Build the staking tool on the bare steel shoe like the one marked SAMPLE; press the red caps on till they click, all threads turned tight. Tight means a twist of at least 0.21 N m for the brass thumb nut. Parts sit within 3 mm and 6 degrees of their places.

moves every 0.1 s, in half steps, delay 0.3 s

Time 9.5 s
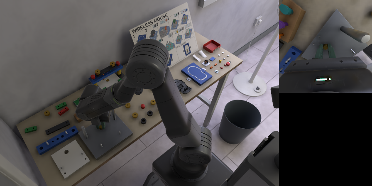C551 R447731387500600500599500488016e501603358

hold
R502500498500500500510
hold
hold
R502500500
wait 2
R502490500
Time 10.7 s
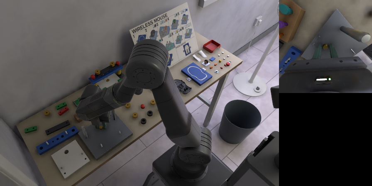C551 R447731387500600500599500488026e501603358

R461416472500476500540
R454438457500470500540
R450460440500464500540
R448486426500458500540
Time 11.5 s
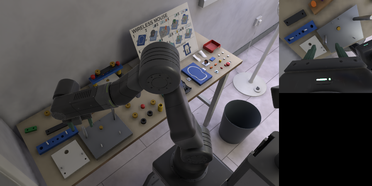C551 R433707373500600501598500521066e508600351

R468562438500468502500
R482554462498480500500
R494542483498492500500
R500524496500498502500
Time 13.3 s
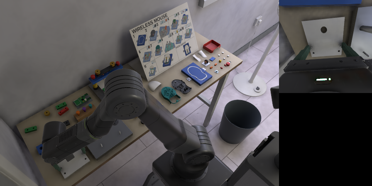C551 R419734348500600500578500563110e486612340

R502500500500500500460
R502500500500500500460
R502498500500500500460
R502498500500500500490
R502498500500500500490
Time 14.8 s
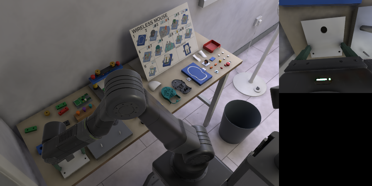C551 R419732348500600500578500563105e486612340

R517404508
R532424518
R549444531
R565464549
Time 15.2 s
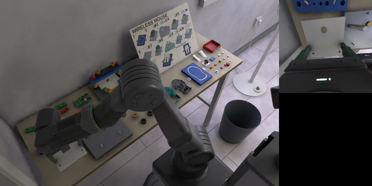C551 R420712348500600500578500563105e497605341

R576480564
R580492577
R580498583500502500500
R572510574
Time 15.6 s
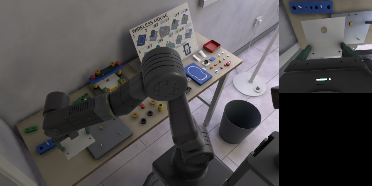C551 R432702357500600500578500563105e510599345

R562522559
R550538536
R542550517
R528564503
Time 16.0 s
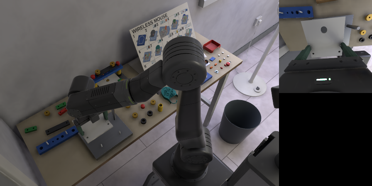C551 R446702371499600499579501562105e522595350

R514568498
R506554499
R504532500
R502514500
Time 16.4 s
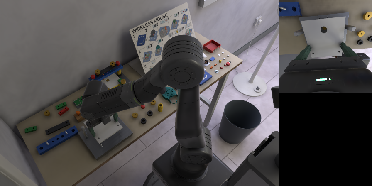C551 R455713376500600500579500562105e522596351

hold
hold
hold
hold
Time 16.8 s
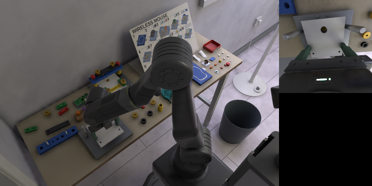C551 R456722376500600500579500562105e516597352

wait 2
R502500500
R500504500
R500506500
R500508500
R502508500
R502510500
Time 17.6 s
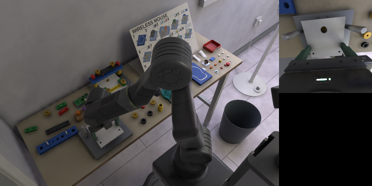C551 R456722376500600500579500562105e515597352

R502508500
R502508500
R502508500
R500508500
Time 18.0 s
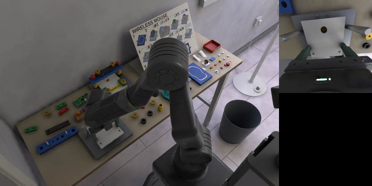C551 R456725376500600500579500562105e514598352

R500508500
R502510500
R502510500
R502508500
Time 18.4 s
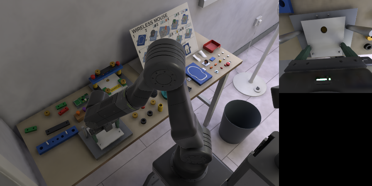C551 R455727376500600500579500562105e512599352

R502504500
hold
hold
R502498500500500500510
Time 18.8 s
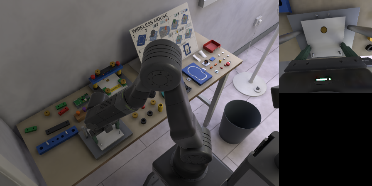C551 R455730376500600500579500562105e510599353

hold
hold
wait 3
R502498500
R502484500
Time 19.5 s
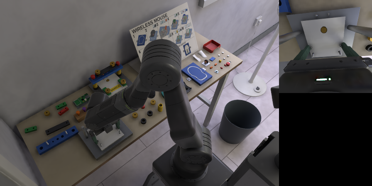C551 R455730376500600500579500562110e509599353

R498462500500498500500
R482436502500492500500
R463420506502486500460
R443418510502478502460
R426428510502472502460
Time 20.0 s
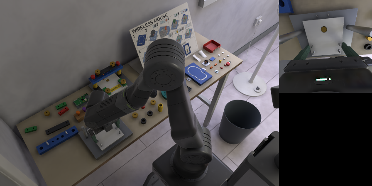C551 R455727376500600500578500562110e513598352

R418452511502470502460
R412478513502466502460
R400498515502462504468
R390508516504458504500
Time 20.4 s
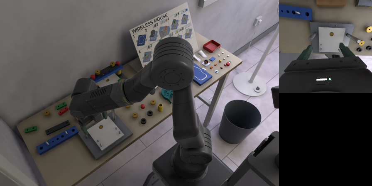C551 R443709378499600501568500574084e515597352

R384514516503456506500
R382518515501456506500
R384518516501456506500
R384518516501454506500
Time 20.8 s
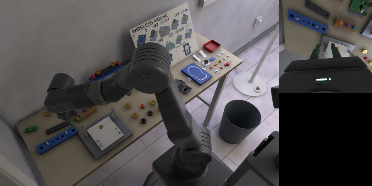C551 R421707381496600502544500590038e500603354

R384516516499454506500
R384518516499456506500
R388520514499458506500
R394522513499460506500
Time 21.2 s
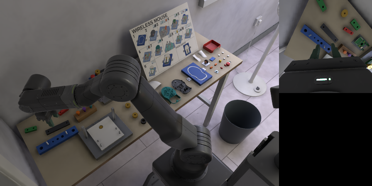C551 R395711384492600501511500599038e481616356

R416526511499468506500
R441532508499476506500
R469528505500488504500
R490524501500496502500
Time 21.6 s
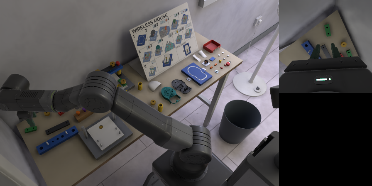C551 R370716387490599497479500598038e462635360

R500512500
hold
hold
hold
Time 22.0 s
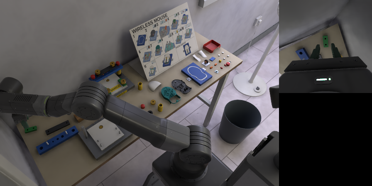C551 R361722389488599496468500595038e455646362

hold
R498506498
R496516498
R496530498500502500500
R498536498
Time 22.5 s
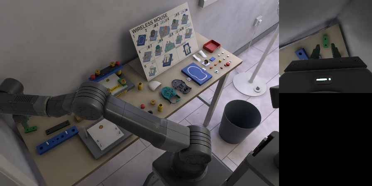C551 R361723389488599496468500595038e455646362

R500540498
R502536500
R502528500
R502518500
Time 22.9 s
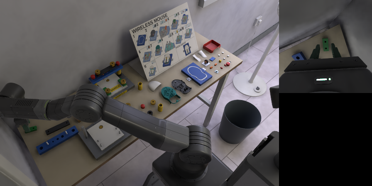C551 R360730388488599496468500595038e453649362

hold
hold
R504496498500500500462
hold
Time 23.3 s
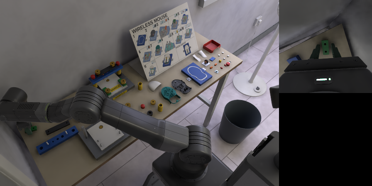C551 R360736388488599496468500595038e452652362

R502498500
hold
hold
hold
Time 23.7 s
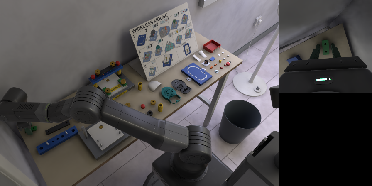C551 R360736388488599496468500595038e452652362

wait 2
R504476500
R506454499
R516434498500506500500
R533428495500512500500
R559436490500522498500
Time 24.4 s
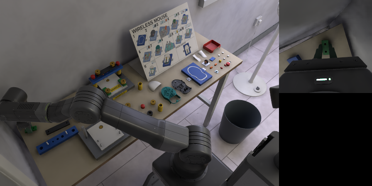C551 R360735388488599496468500595021e452651362

R583454481500530496500
R602474467503540494500
R618488454501546492500
R621496445501548494500
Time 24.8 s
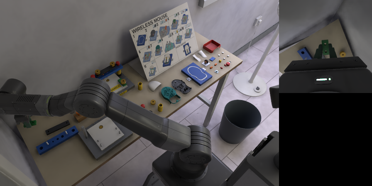C551 R367721387488599497478500597021e460639360

R619496442500550496500
R619496440498550498500
R623496445498550500500
R624498453500550500500
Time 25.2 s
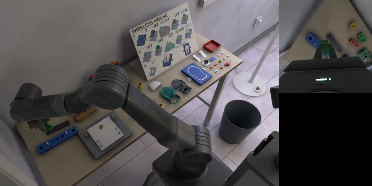C551 R391718378491600501511500599021e476619354

R625498463502548502500
R625498481504548502500
R621500499504546504500
R601510511502538504500
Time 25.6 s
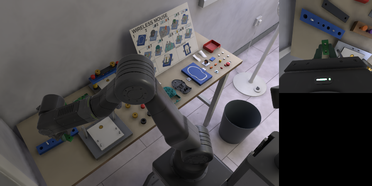C551 R413717367492600504543500590021e496606348

R575520516502530502500
R543526513500518498500
R517526506500506498500
R506516503
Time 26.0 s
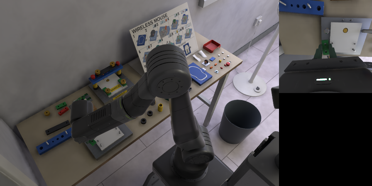C551 R440718364491599509571500571021e514598346

hold
hold
hold
hold
